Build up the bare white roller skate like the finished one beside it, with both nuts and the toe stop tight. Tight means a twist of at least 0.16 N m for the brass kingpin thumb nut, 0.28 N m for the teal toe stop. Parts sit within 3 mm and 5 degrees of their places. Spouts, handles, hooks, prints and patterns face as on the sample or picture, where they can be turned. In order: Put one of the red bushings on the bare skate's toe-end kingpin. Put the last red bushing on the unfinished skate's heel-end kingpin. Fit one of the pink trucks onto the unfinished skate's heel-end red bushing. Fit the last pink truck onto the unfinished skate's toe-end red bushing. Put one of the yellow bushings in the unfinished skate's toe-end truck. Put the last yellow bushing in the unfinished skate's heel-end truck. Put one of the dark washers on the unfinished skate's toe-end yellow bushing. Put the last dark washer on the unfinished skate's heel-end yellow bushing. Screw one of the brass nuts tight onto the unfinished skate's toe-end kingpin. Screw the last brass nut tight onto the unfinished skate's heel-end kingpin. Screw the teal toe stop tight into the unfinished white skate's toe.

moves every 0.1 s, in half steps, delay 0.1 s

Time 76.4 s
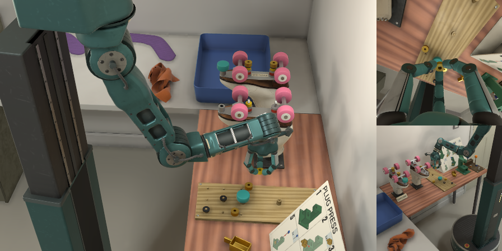C540 R557772534500600500492500400014t500485652i514508652m487508652e492723499

R507416573
R507418573
R508420575
R510422578
R513426581
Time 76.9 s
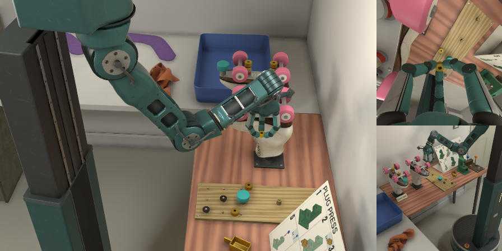C540 R559751553500600500492500400014t500485652i514508652m487508652e501716510

R517432583501502502500
R525440584501504502500
R535456577500506500500
R542474564500508500500
R542490544502508499500
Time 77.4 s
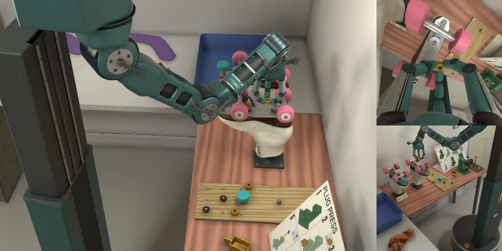C540 R566738574499600499488499401014t500485652i514508652m487508652e512703523

R538500526502506499500
R527504512
R517502505502502499500
R507502502
hold
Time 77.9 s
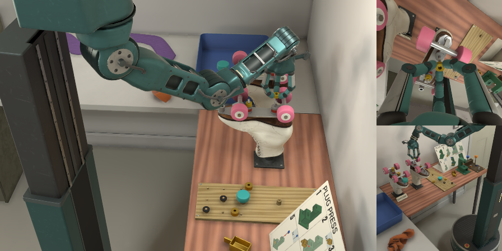C540 R572738578500600500485500401014t500485652i514508652m487508652e516697526

hold
hold
R500508500
R500516500
R500520500
R500518500
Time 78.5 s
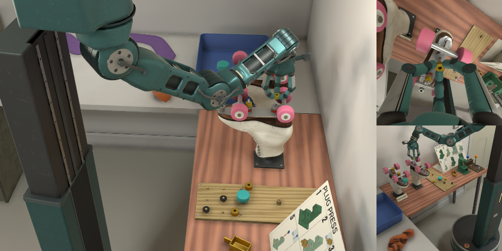C540 R572740578500600500485500401014t500485652i514508652m487508652e515698526

R500516500
R500512500
hold
R500502500499502498500
hold
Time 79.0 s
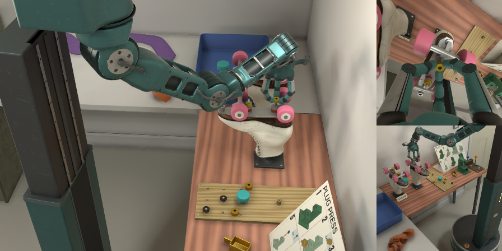C540 R572743578500600500485500401014t500485652i514508652m487508652e515698526

R500500500500500500500
hold
hold
R499508498
R499518498t500509496m514493492
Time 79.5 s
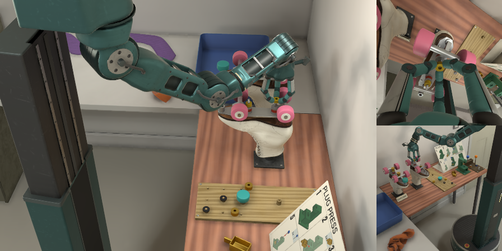C540 R572743578500600500484500401014t500485652i514508652m487508652e515698526

R499522498
R500516500
hold
hold
R500500500
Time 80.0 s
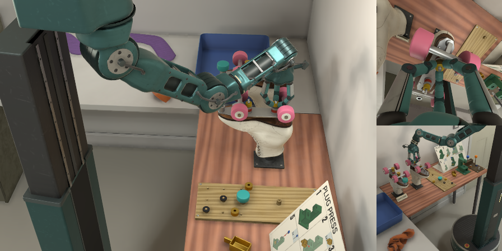C540 R572747578500600500484500401014t500485652i514508652m487508652e514699525

hold
Rt500507497i490495495m511495494
Rt500502499i496498498m504498498
R500498500t500499500i501500500m499500500
R500496500t500499500i501501500
R500494500t500498500i502501500m499501500
R500486500t500498500i502501500m498501500
